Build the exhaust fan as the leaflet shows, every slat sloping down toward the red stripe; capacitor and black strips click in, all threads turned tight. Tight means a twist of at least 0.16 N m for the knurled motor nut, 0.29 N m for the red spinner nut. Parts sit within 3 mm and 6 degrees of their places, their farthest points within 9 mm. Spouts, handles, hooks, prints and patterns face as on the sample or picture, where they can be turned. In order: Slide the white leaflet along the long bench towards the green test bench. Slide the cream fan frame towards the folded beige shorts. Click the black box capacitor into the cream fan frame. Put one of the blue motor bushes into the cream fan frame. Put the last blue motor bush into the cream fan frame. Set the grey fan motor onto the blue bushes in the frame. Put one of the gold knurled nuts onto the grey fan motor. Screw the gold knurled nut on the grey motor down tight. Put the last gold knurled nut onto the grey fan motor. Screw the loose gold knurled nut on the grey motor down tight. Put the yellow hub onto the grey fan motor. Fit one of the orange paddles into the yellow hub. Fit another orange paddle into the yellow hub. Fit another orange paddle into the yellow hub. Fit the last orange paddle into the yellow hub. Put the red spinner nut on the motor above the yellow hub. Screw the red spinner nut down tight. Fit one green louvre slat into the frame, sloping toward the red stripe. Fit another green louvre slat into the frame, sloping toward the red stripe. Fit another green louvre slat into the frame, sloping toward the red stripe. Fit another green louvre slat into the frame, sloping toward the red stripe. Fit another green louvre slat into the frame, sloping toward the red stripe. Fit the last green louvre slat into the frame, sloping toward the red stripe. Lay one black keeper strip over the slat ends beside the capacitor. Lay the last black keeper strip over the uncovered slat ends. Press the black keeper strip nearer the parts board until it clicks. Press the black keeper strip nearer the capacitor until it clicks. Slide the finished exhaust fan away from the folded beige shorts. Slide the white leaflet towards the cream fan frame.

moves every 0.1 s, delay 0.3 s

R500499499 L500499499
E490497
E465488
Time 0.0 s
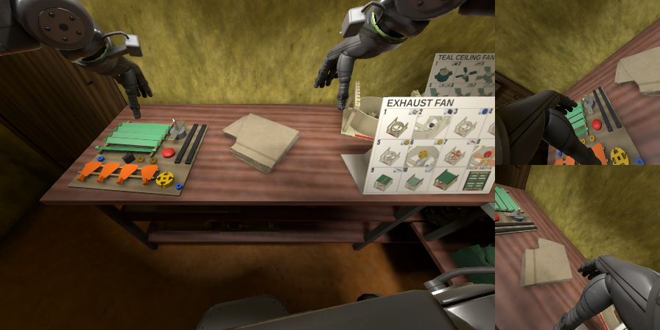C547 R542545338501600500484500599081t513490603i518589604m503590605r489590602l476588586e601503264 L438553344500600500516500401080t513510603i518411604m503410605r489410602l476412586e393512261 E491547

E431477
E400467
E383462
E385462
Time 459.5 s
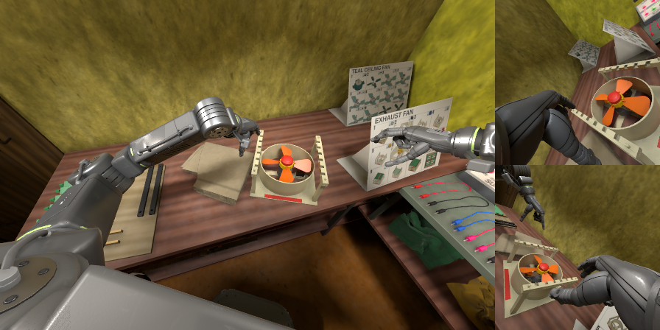C549 R592585330473594520454470584054t550527600i521597600m505592606r491534574l484532558e626547229 L501597354510598514443517420060t512510603i512411604m505464563r492466555l482467550e415584309 E514549

Rt497501500i497491509m500499501r500502499
Rt497490507i492466522m499469515r501483511l501498502
Rt491478511i493441522m500427505r503441509l505466513
Rt481468507i497436510m501422474r506422479l512438497
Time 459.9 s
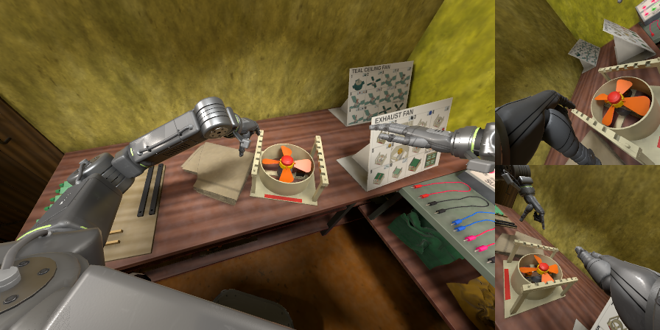C549 R592585330473594520454470584024t551585563i522618584m504624590r485617586l466598577e626547229 L501597354510598514443517420060t512510603i512411604m505464563r492466555l482467550e415584309 E514549

Rt472463496i499459501m502450460r505442458l513442472
Rt479474495r503478462l503469467
Rt487485497i499496499l504494478
Rt495494499m500499495r500500494l503500494
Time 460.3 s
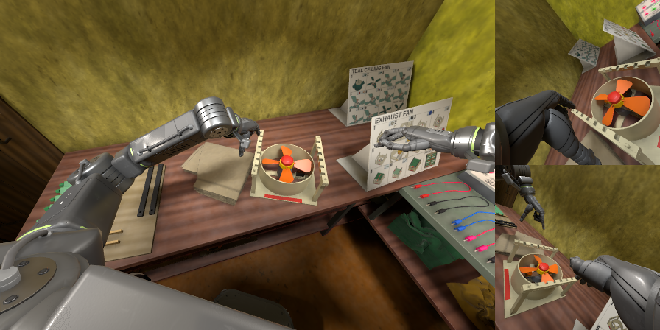C549 R592585330473594520454470584000t544570574i514573608m503568602r487573601l471578587e626547229 L501597354510598514443517420060t512510603i512411604m505464563r492466555l482467550e415584309 E514549

R498500500t498497498i501495499r500500498l502500496 L500500499t500493501i500503501
R495503504502500500500 L507501501t500491501i500508501e505495505
R490508511503499500500 L516503503t500492501i500511501e510492509
R482515522506499500500i500499500 L530505506t500494500i500506500e522483517
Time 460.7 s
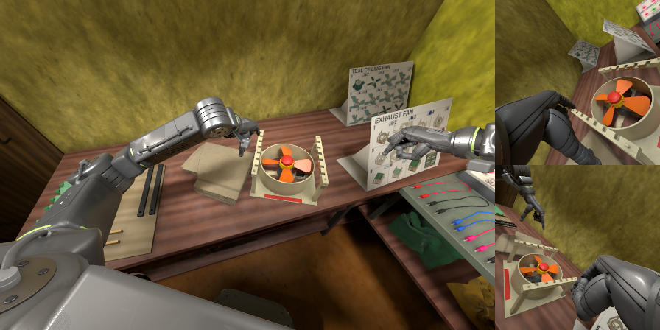C549 R592585330473594520454470584000t519539570i514545606m505537565r492534557l480533553e626547229 L501597354510598514443517420060t512510603i512411604m505464563r492466555l482467550e415584309 E514549

R475523533508498500500 L542508509t500497500i500503500e532481521
R469529541511498501500 L552510512500499500500t500494501i500506501m500500499l500500499e545485522
R466532545512498501500 L557511513t500498500i500503500e552495518
R464534546513498501500 L560511513t500493500i500506500e558500514
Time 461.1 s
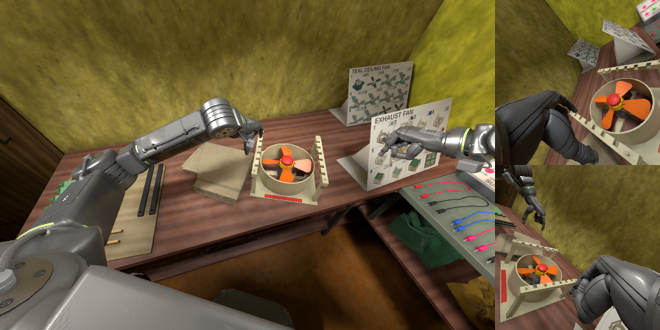C549 R590587333473594522454467582000t518537568i515540604m505536563r492534556l482532550e626547233 L505597355510599514443517420045t513500605i513422605m505464563r492466555l482467550e418581312 E514549

R464534545513498501500 L560512512t501488500i501511500m500500498r500500497l500500498e560502510
R468533539511498501500 L560512512t500502500i500498500m500500501r500501500l500500501
R473532533509498501500 L559515512501499499500m500500501r500500501
R481529523507499501500 L553520510
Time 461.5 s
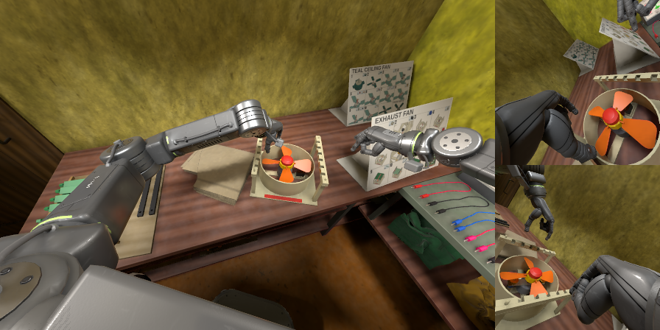C549 R581595345472591531452459578000t518537568i515540605m505536563r492534556l482532550e623552246 L520601359509599513443516419039t513496605i513426606m505464562r492466555l482467550e433578318 E514549

R486527515505500501500 L545525509
R492526508 L533529506
R495525503502500500500 L522530504
R497523501 L512530502
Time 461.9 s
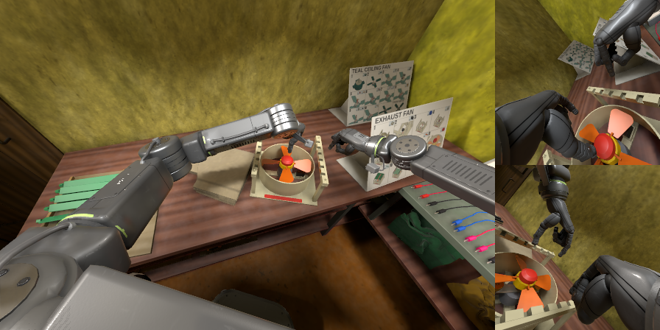C549 R571607359469586540450449570000t518537568i515540605m505536563r492534556l482532550e617564257 L542606363509599514444516419039t513496605i513425606m505464562r492466555l482467550e452579319 E514549

R498520499 L506531500
R499515499 L502531500
R499510498 L500532499
L499531499e504511494
